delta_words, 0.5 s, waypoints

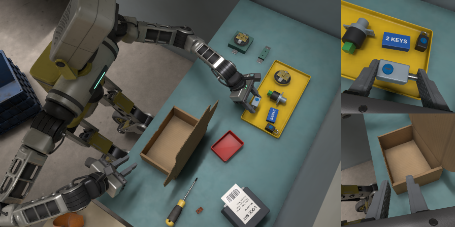R -164 901 226, 55 59 59, 74 0 -68, 26. L 306 1034 498, 63 71 -32, -46 1 -89, 59. Base. Camera 1099, -3 91 41, 100 3 0

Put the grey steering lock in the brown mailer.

R right 0 L left 155 up 39 near 10 tipaway 4 cw 32 tipleft 1 close 10 B500500500
